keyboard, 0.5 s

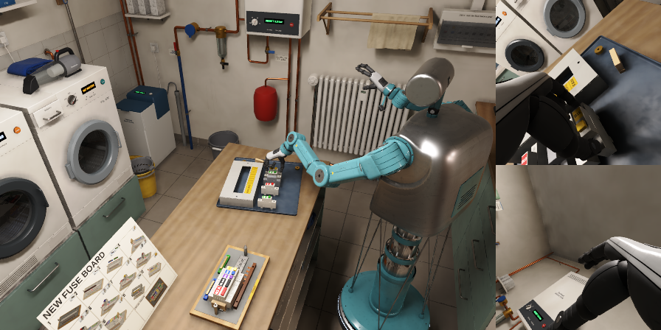R 541 720 1718, -52 22 82, -40 -91 -1, 96, tips 15 -12 123, 21 106 124, 4 106 125. L 100 1100 1492, 0 100 0, 98 0 -20, 37, tips 15 -11 124, 15 -82 125, 6 -43 74. Base. Camera 2014, -2 58 81, 100 3 0

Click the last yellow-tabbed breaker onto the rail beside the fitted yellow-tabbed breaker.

L> a1 r1 x11 thumb 0 -8 0 index 0 9 0
